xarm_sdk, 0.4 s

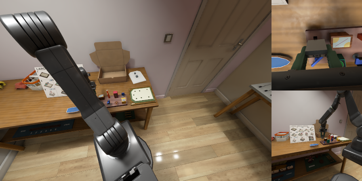R 509 42 102, 0 0 -100, -34 -94 0, 38. Base. Camera -100 -38 716, 56 -33 -76, -50 -87 0
arm.set_servo_cartesian([508.8, 42.1, 102.0, -179.9, 0.0, -19.6])
arm.set_gripper_position(292)
base.move(0.0, 0.0, 0.0)

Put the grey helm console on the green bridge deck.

arm.set_servo_cartesian([479.9, -23.2, 171.9, -179.8, 0.0, -1.3])
arm.set_gripper_position(3)
